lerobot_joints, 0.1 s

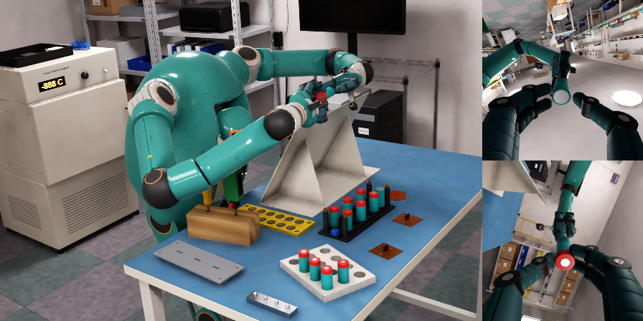R joints 51 58 -21 108 -39 50 100, 443 -70 377, 1 100 -1, -40 1 92, 16, tips 0 -16 145, 12 17 146, -12 18 146. L joints 71 65 -53 110 -9 31 -11, 443 -2 378, 1 -100 4, 96 2 29, 27, tips 0 22 145, 12 -23 146, -12 -22 146. Torso joints 472. Base. Camera 1053 -1454 793, -50 79 -35, 86 50 -8
{"right_j1.pos": 50.8, "right_j2.pos": 58.1, "right_j3.pos": -20.5, "right_j4.pos": 107.6, "right_j5.pos": -39.4, "right_j6.pos": 50.5, "right_j7.pos": 99.8, "right_grip.pos": 13, "right_thumb_x.pos": 0.0, "right_thumb_y.pos": -15.8, "right_thumb_z.pos": 145.1, "right_index_x.pos": 11.5, "right_index_y.pos": 16.8, "right_index_z.pos": 145.7, "right_middle_x.pos": -11.5, "right_middle_y.pos": 17.8, "right_middle_z.pos": 146.4, "left_j1.pos": 71.3, "left_j2.pos": 65.4, "left_j3.pos": -53.1, "left_j4.pos": 110.2, "left_j5.pos": -8.9, "left_j6.pos": 30.6, "left_j7.pos": -10.6, "left_grip.pos": 22, "left_thumb_x.pos": 0.0, "left_thumb_y.pos": 22.2, "left_thumb_z.pos": 144.9, "left_index_x.pos": 11.5, "left_index_y.pos": -22.5, "left_index_z.pos": 146.3, "left_middle_x.pos": -11.5, "left_middle_y.pos": -21.8, "left_middle_z.pos": 146.2, "t1.pos": 472.2, "forward.pos": 0.0, "left.pos": 0.0, "turn_left.pos": 0.0}

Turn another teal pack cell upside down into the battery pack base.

{"right_j1.pos": 50.8, "right_j2.pos": 58.1, "right_j3.pos": -20.5, "right_j4.pos": 107.6, "right_j5.pos": -39.4, "right_j6.pos": 50.5, "right_j7.pos": 99.8, "right_grip.pos": 1, "right_thumb_x.pos": 0.0, "right_thumb_y.pos": -0.5, "right_thumb_z.pos": 138.7, "right_index_x.pos": 11.5, "right_index_y.pos": 5.8, "right_index_z.pos": 141.6, "right_middle_x.pos": -11.5, "right_middle_y.pos": 4.6, "right_middle_z.pos": 141.9, "left_j1.pos": 72.1, "left_j2.pos": 64.5, "left_j3.pos": -53.7, "left_j4.pos": 110.4, "left_j5.pos": -9.4, "left_j6.pos": 29.4, "left_j7.pos": -10.2, "left_grip.pos": 23, "left_thumb_x.pos": 0.0, "left_thumb_y.pos": 23.7, "left_thumb_z.pos": 145.2, "left_index_x.pos": 11.5, "left_index_y.pos": -22.3, "left_index_z.pos": 146.4, "left_middle_x.pos": -11.5, "left_middle_y.pos": -23.1, "left_middle_z.pos": 146.4, "t1.pos": 472.3, "forward.pos": 0.0, "left.pos": 0.0, "turn_left.pos": 0.0}
